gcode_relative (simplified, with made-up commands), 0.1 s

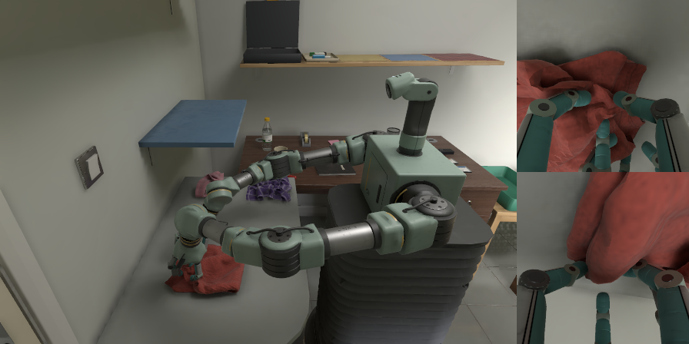R 712 47 821, 50 19 -85, 3 97 24, 44, tips 0 -29 146, 26 15 146, -26 15 146. L 689 139 813, 21 -12 -97, 93 35 15, 33, tips 0 23 146, 22 -12 147, -22 -13 147. Base. Camera 416 807 1543, 5 -88 -48, -100 -5 -2

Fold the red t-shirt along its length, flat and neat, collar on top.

T1 G91 G1 X-0.3 Y-0.2 Z-1.1 A0.0 B0.0 C0.0 S36.6
T1 M100 (thumb) 0.0 1.3 0.0
T1 M100 (index) -1.1 -0.5 0.0
T1 M100 (middle) 1.6 -1.0 0.0
T2 G91 G1 X-0.5 Y0.2 Z-0.6 A0.0 B0.0 C0.0 S24.2
T2 M100 (thumb) 0.0 -3.0 0.0
T2 M100 (index) -1.3 1.6 0.0
T2 M100 (middle) 1.0 0.5 0.0
